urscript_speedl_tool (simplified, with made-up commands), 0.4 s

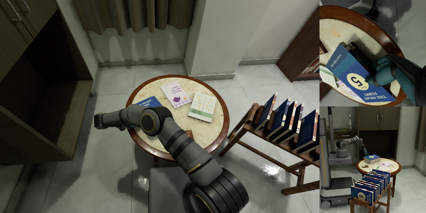R -101 703 443, 84 7 54, -6 100 -4, 9, tips 12 27 105, 20 49 105, 6 49 106. Base. Camera 1235, 0 80 60, 100 0 0

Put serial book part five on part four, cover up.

speedl(in_tool([0.001, 0.002, -0.038, 0.00, -0.06, 0.00]), a=5)
rq_move(182)
set_thumb([0.000, -0.022, -0.001])
set_index([0.000, 0.015, -0.001])
set_middle([-0.002, 0.021, -0.002])
set_base([0.000, 0.000, 0.000])
